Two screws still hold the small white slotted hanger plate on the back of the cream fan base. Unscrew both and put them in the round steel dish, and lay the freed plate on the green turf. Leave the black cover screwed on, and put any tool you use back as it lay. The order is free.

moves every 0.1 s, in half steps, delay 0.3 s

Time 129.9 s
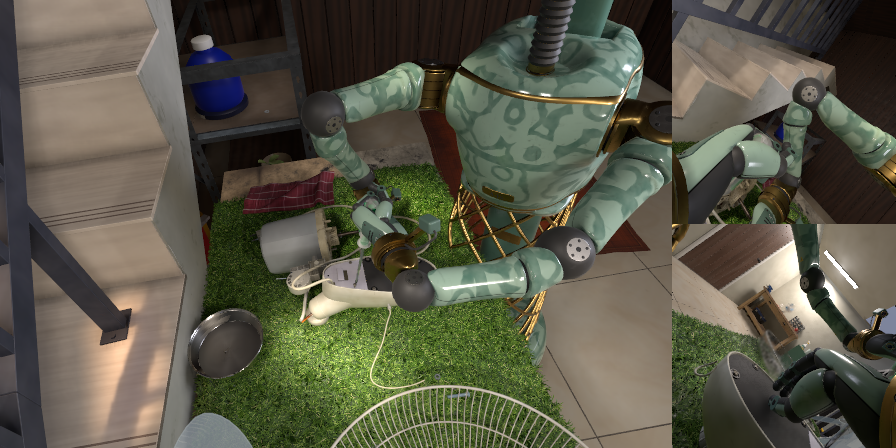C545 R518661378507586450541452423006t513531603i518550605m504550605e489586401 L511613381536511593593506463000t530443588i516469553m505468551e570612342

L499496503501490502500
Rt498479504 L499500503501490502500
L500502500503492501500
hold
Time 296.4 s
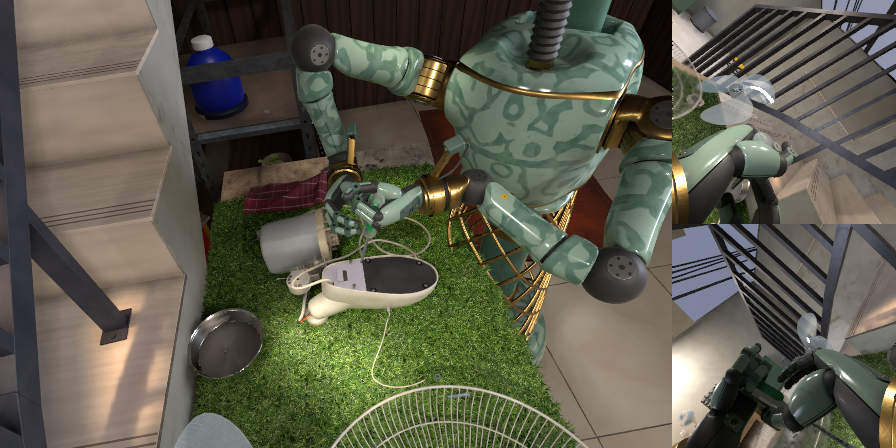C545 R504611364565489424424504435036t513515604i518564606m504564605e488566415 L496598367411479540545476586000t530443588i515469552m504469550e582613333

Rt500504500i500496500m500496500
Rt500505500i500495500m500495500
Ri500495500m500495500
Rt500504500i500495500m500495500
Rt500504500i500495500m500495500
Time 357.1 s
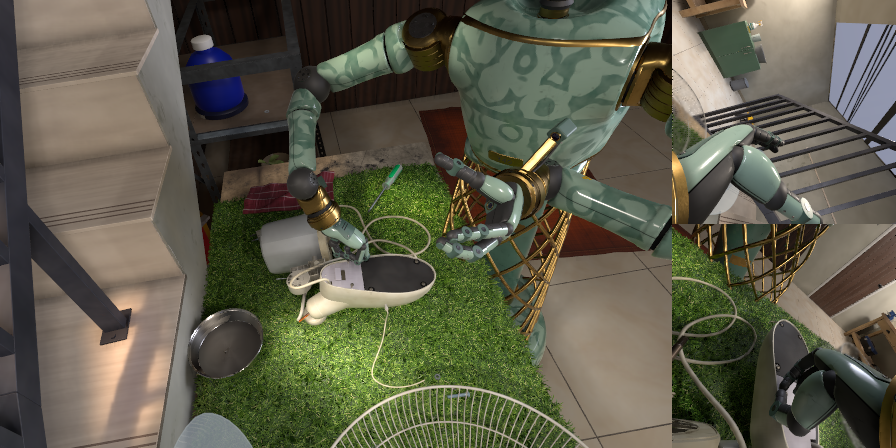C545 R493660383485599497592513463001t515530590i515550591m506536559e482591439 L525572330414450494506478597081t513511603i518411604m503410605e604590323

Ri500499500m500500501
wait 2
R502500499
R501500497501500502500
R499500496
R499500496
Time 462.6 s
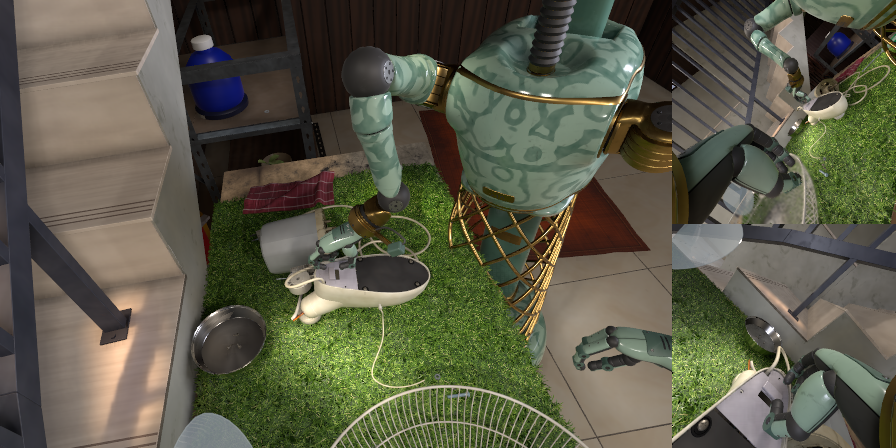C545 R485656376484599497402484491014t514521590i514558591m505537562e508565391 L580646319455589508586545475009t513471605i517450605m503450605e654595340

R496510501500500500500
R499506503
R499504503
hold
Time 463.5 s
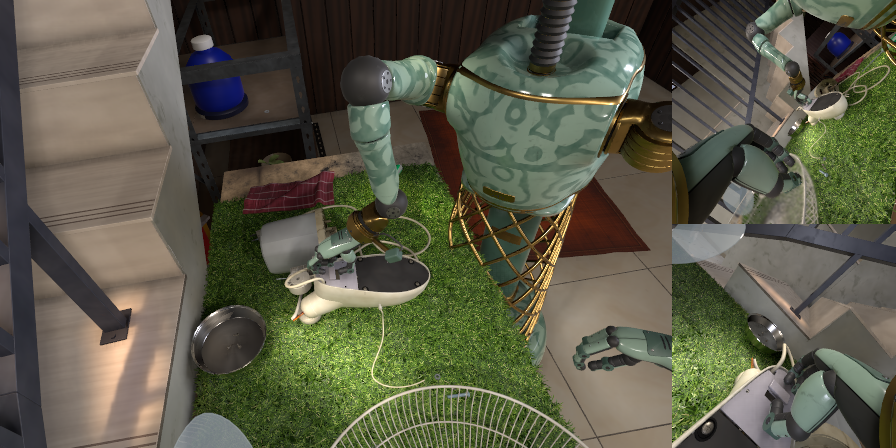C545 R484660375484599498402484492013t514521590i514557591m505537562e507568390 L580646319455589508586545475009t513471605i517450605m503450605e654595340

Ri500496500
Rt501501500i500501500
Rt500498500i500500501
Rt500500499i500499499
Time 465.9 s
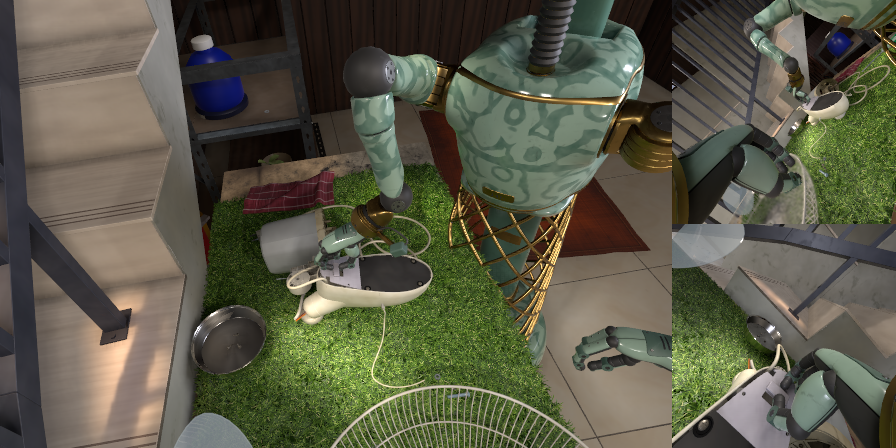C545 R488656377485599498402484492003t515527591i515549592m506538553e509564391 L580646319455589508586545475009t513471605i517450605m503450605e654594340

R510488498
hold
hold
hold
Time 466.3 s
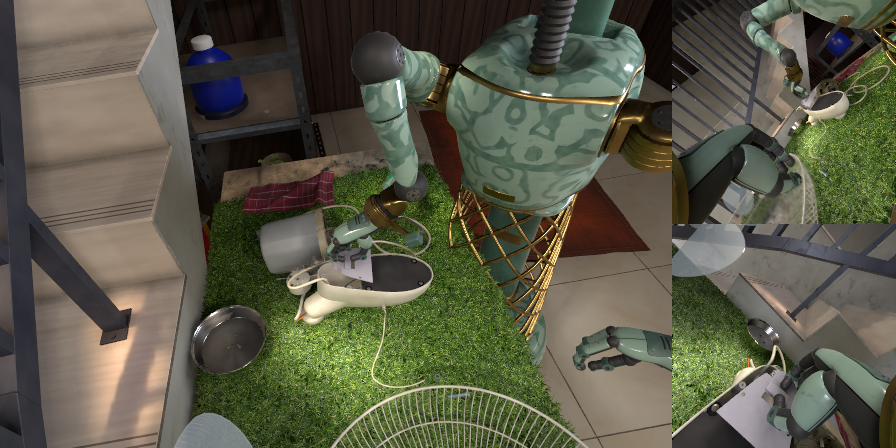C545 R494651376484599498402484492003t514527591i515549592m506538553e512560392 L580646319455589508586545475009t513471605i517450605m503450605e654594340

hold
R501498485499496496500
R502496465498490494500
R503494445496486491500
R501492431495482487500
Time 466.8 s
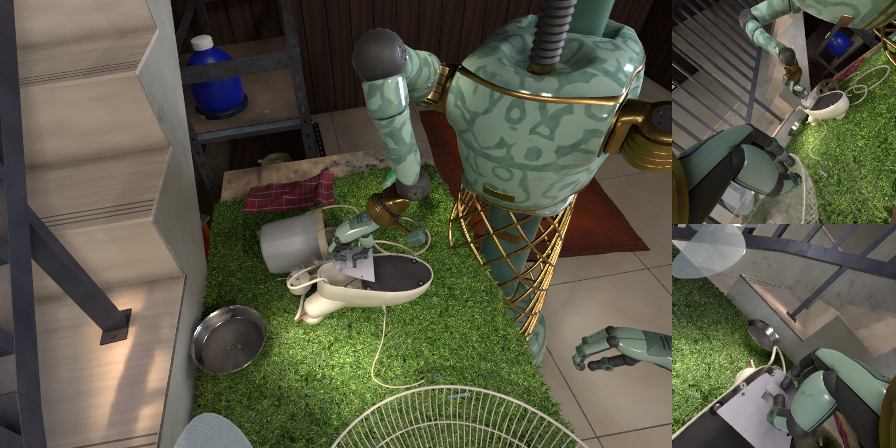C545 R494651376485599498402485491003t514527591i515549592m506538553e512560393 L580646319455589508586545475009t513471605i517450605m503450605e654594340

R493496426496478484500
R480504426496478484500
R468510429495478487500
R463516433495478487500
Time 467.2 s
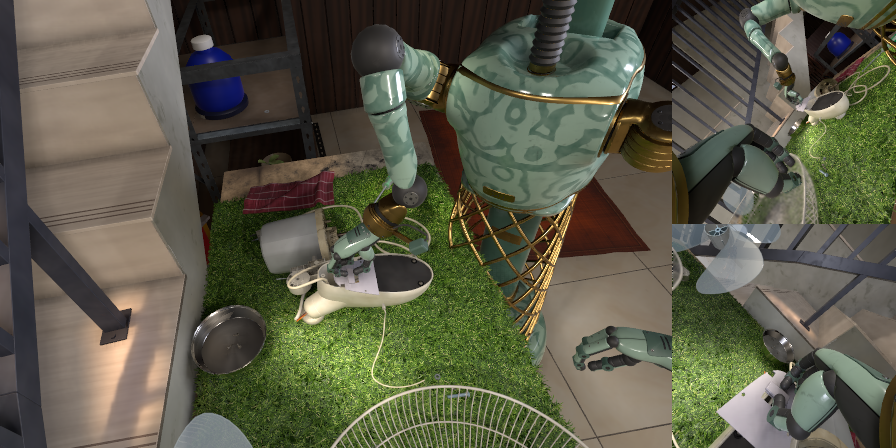C545 R494649362494600495402493480003t514527591i515549592m506538553e510560394 L580646319455589508586545475009t513471605i517450605m503450605e654594340

R459526438495480487500
R460538445496482489500
R463552459496486491500
R468564472495490493500
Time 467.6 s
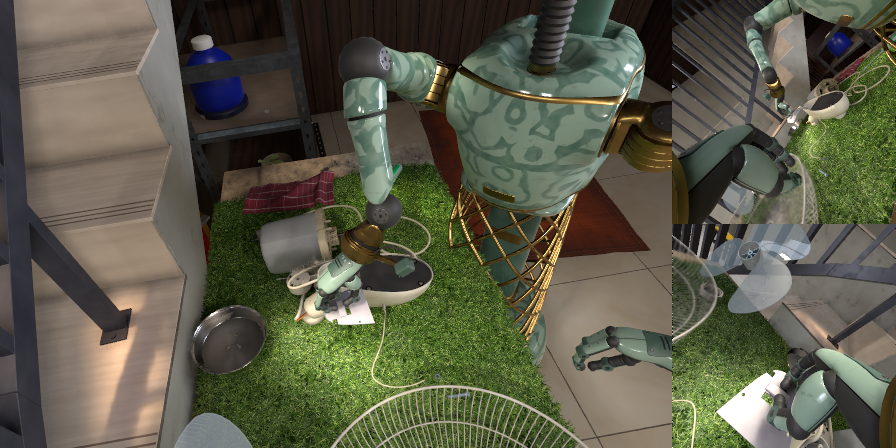C545 R488652346506600492407503464003t514527591i515549592m506538553e504567393 L580646319455589507586545475009t513471605i517450605m503450605e654594340

R475570484
R481572496
R488566502
R491556504
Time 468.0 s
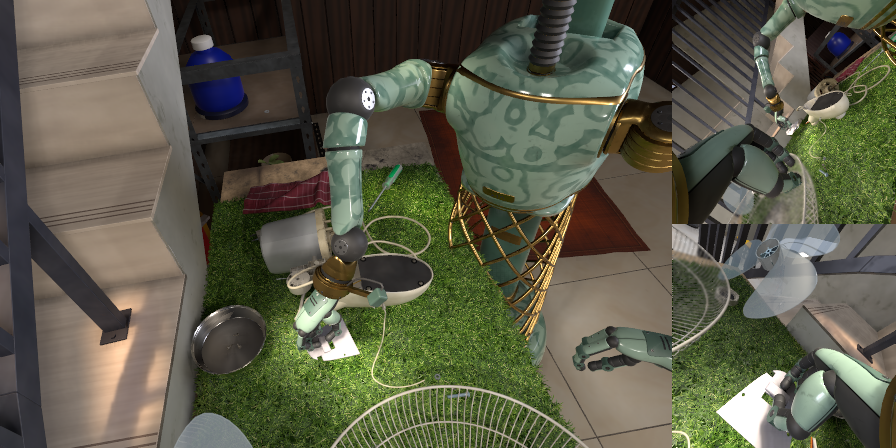C545 R480664337513599491411508456003t514527591i515549592m506538553e500581390 L580646319455589507586545475009t513471605i517450605m503450605e654594340

R493544503
R495534504
R498526505
R500520504
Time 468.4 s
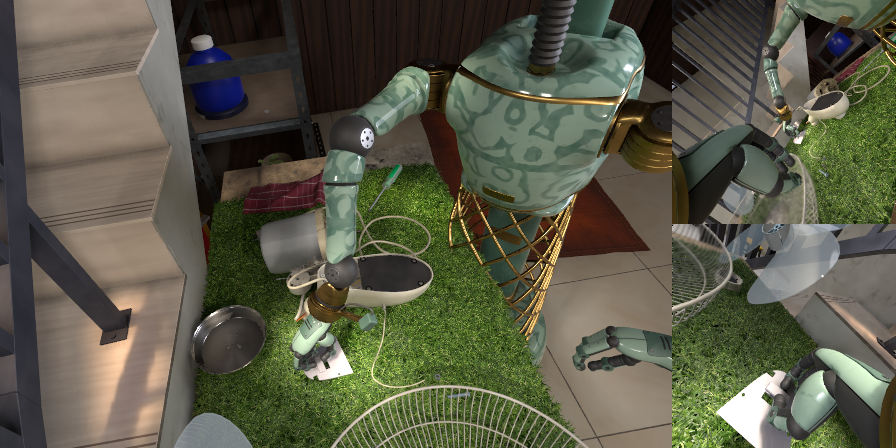C545 R477678336513599491411508456003t514527591i515549592m506538553e500593388 L580646319455589507586545475009t513471605i517450605m503450605e654594340

R501514504
R501510504
R501504504
hold
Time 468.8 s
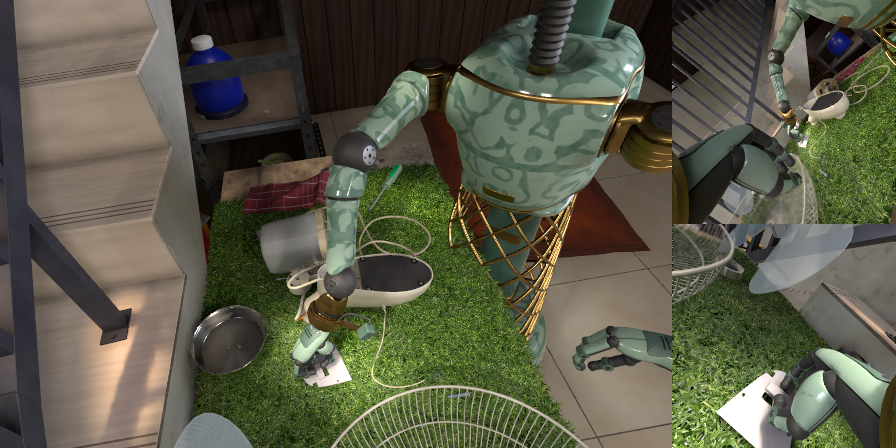C545 R476683336513599491411508456003t514527591i515549592m506538553e501599388 L580646319455589508586545475009t513471605i517450605m503450605e654594340

hold
hold
hold
R503500507
hold
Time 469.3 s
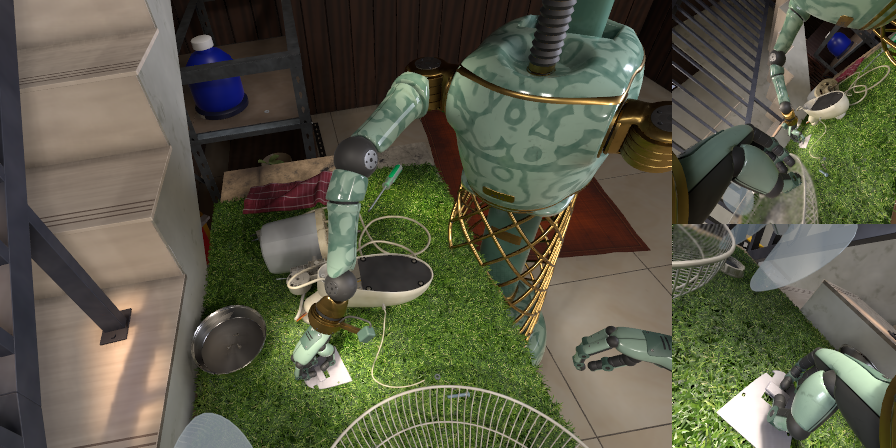C545 R477684336513599491411507456003t514527591i515549592m506538553e501599388 L580646319455589508586545475009t513471605i517450605m503450605e654594340

R502498506
hold
hold
R501502504
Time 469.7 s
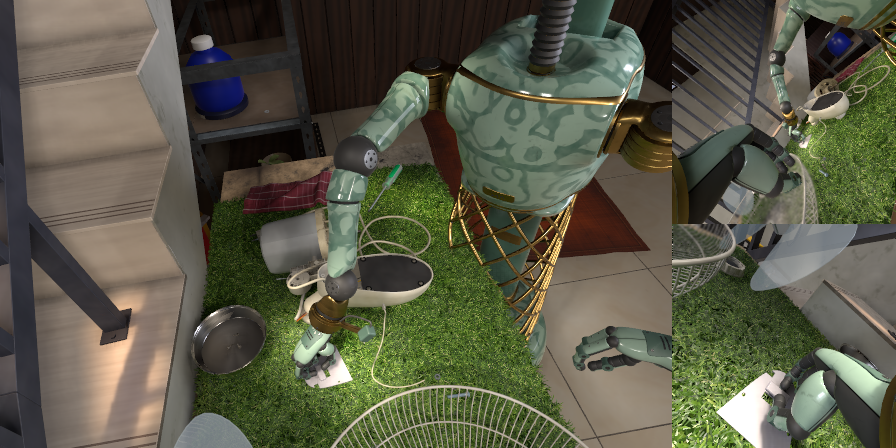C545 R477684337513599491411507456003t514527591i515549592m506538553e501599388 L580646319455589508586545475009t513471605i517450605m503450605e654594340

R501504504
hold
Rt502506497i501494496m500500499
hold
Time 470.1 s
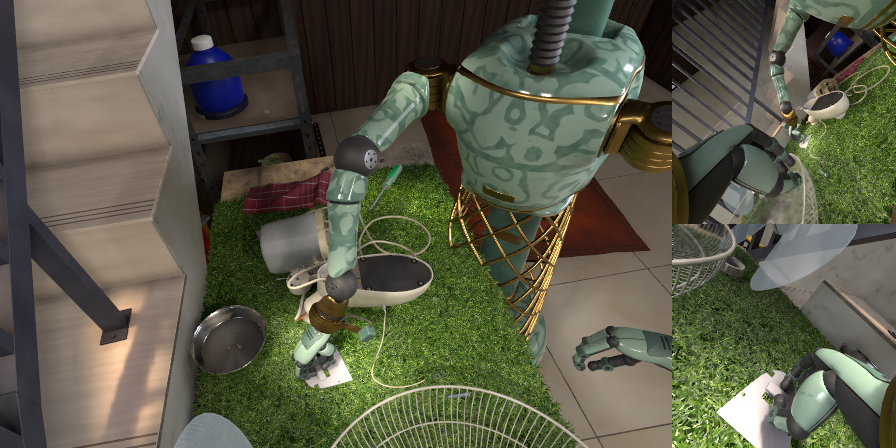C545 R477685336513599491411507456003t514527591i515549592m506538553e501599388 L580646319455589508586545475009t513471605i517450605m503450605e654594340

hold
Rt500503499i500497499
Rt499500500i500500501m500500501
Rt499499500i500502500
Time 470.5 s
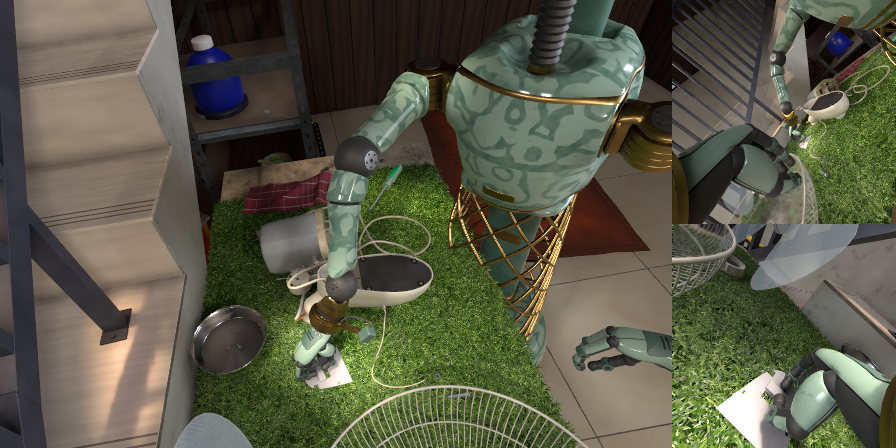C545 R477685336513599491411507456003t515527591i515549591m506538552e501600388 L580646319455589508586545475009t513471605i517450605m503450605e654594340

Rt499497500i499503500
Rt499495500i499506500
Rt499489500i499513500m500499504
Rt499488500i498514500m500499506
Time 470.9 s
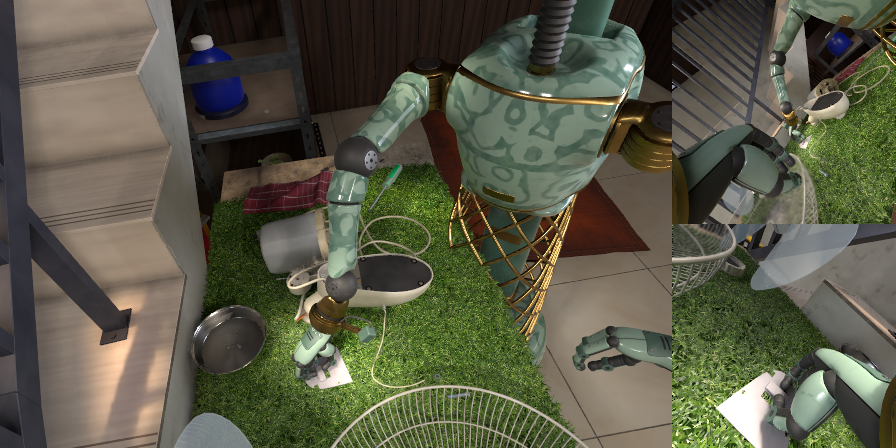C545 R477685336513599491411507456005t515526591i515550592m506538553e501600388 L580646319455589508586545475009t513471605i517450605m503450605e654594340

Rm500499506
Rm500500505
hold
Rm500500502
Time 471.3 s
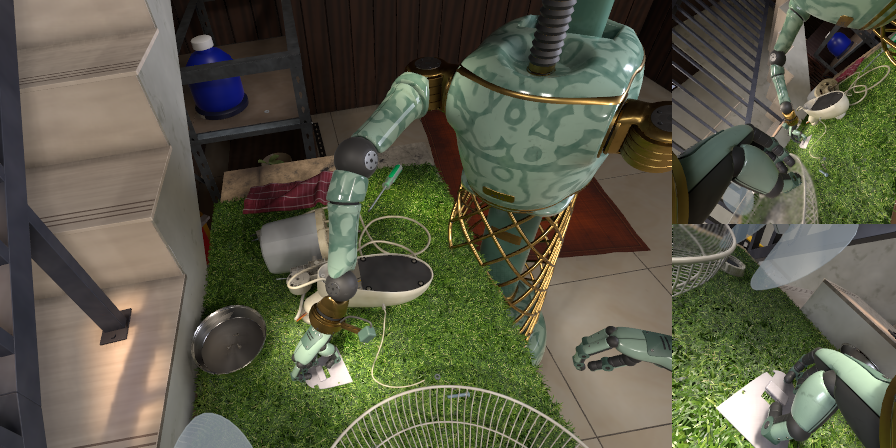C545 R477685336513599491411507456023t513515591i513564592m506536559e501600388 L580646319455589508586545475009t513471605i517450605m503450605e654594340

R501498504
R501490504m500500501
R502480506
R502466506
R501450504501498502500
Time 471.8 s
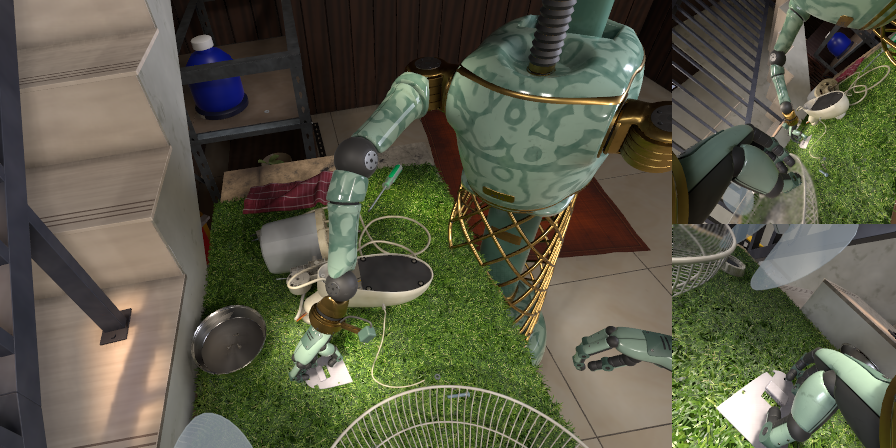C545 R477685336513599491411508456025t513513591i513565592m506536562e501599388 L580646319455589508586545475009t513471605i517450605m503450605e654594340

R506438504503496503500
R512428504505494507500
R515420505506490510500
R519416504509488514500
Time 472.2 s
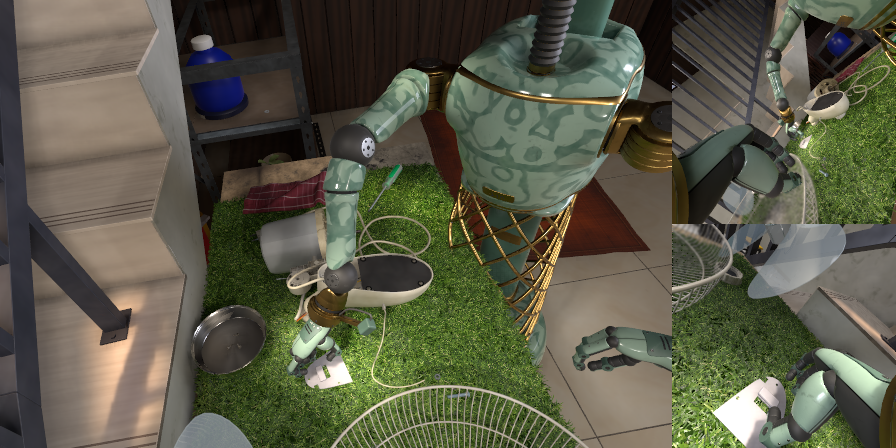C545 R477676336512599491411507455025t513513591i513565592m506536562e500589389 L580646319455589508586545475009t513471605i517450605m503450605e654594340

R519424504509488512500
R514440503505490509500
R510462503504494505500
hold
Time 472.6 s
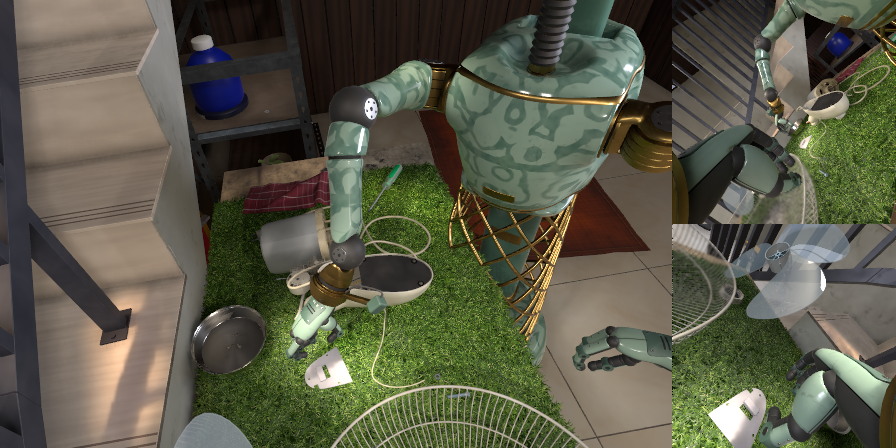C545 R480658337504600498414502448025t513513591i513565592m506536562e503573390 L580646319455589508586545475009t513471605i517450605m503450605e654594340

hold
hold
hold
hold
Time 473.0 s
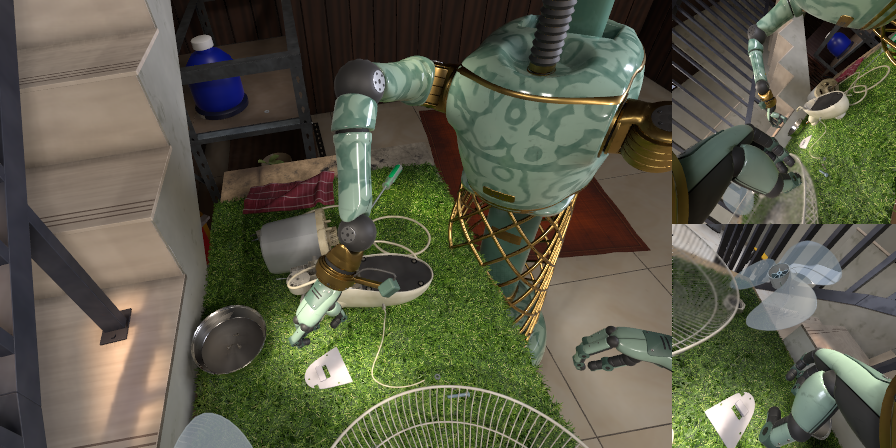C545 R482651337501600500416501445025t513513591i513565592m506536562e504570391 L580646319455589508586545475009t513471605i517450605m503450605e654594340

R499500503
hold
hold
R501500502
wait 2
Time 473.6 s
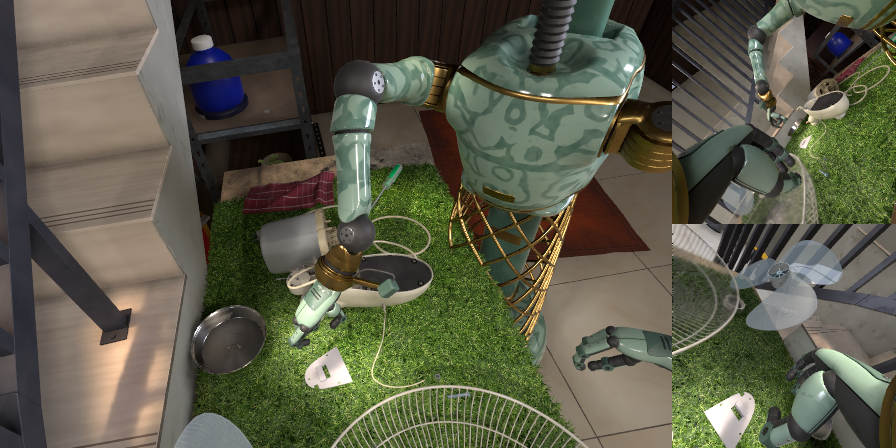C545 R481651337501600500416501445025t513513591i513565592m506536562e504570391 L580646319455589508586545475009t513471605i517450605m503450605e654594340

hold
hold
hold
hold
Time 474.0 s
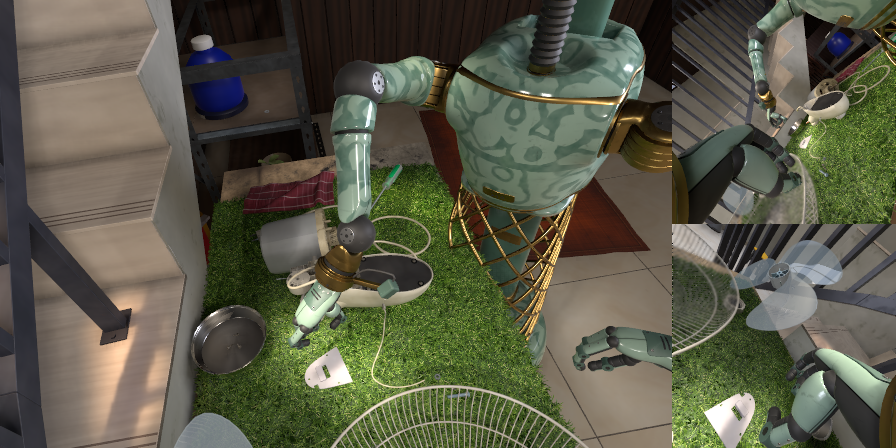C545 R482651337501600500416501445025t513513591i513565592m506536562e504570391 L580646319455589508586545475009t513471605i517450605m503450605e654594340

hold
hold
hold
hold
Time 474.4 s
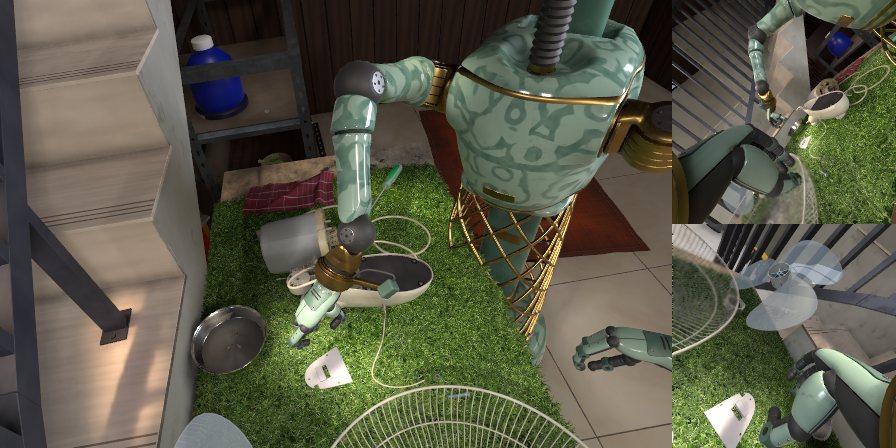C545 R482651337501600500416501445025t513513591i513565592m506536562e504570391 L580646319455589508586545475009t513471605i517450605m503450605e654594340

done
